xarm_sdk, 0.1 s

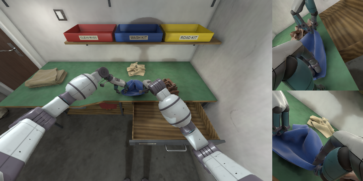R 700 -82 862, 13 3 -99, 98 14 14, 0, tips 19 53 152, 29 69 155, 5 65 153. L 730 129 822, 0 -6 -100, -12 99 -6, 33, tips 22 -28 153, 30 -82 155, 6 -83 154. Base. Head 0 49. Camera 181 0 1464, 66 0 -75, 0 -100 0
right.set_servo_cartesian([700.0, -82.0, 862.5, 172.1, -0.4, 98.3])
right.set_gripper_position(0)
right.move_thumb(19.5, 52.6, 151.6)
right.move_index(29.1, 68.5, 155.5)
right.move_middle(5.4, 65.4, 152.9)
left.set_servo_cartesian([730.3, 128.6, 822.4, -176.5, -0.5, -173.0])
left.set_gripper_position(239)
left.move_thumb(21.7, -28.4, 153.2)
left.move_index(29.8, -82.0, 154.8)
left.move_middle(5.8, -82.7, 154.4)
base.move(0.0, 0.0, 0.0)
head.move(0.0, 48.6)

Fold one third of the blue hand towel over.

right.set_servo_cartesian([700.2, -82.0, 862.5, 172.1, -0.4, 98.3])
right.move_thumb(25.7, 80.1, 138.6)
right.move_index(28.8, 43.3, 144.2)
right.move_middle(6.5, 57.7, 148.9)
left.set_servo_cartesian([732.2, 128.0, 821.4, -176.3, -0.5, -173.0])
left.set_gripper_position(174)
left.move_thumb(21.7, -33.5, 153.2)
left.move_index(29.9, -76.4, 154.8)
left.move_middle(5.8, -77.6, 154.3)
base.move(0.2, -0.1, 0.0)
